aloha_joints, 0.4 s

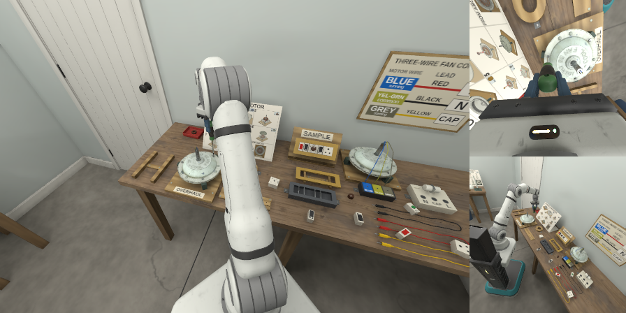R joints 20 35 76 0 69 134, 642 -215 229, 0 0 -100, -43 90 0, 31. Torso joints 466. Base. Head -35 43. Camera -7 102 706, 60 -42 -68, -57 -82 0
[0.353, 0.607, 1.318, -0.002, 1.213, 2.343, 0.28, 0.466, 0.000, 0.000, 0.000, -0.607, 0.744]

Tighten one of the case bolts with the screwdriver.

[0.354, 0.614, 1.308, 0.003, 1.216, 1.360, 0.20, 0.466, 0.000, 0.000, 0.000, -0.607, 0.744]
